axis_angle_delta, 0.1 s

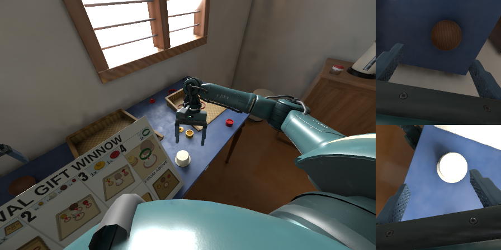R 420 -162 102, -41 21 -89, 47 88 0, 90. L 506 441 127, 15 7 -99, -46 89 -1, 100. Base. Camera 105 -29 538, 65 -26 -71, -37 -93 0

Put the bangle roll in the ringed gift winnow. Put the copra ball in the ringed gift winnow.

right position: 1.5 2.4 -1.6; rotation: 0.40 0.53 -0.74 4.8
left position: -0.1 1.0 -4.0; rotation: 0.20 -0.33 0.92 1.4
base: 0.0 0.0 0.0
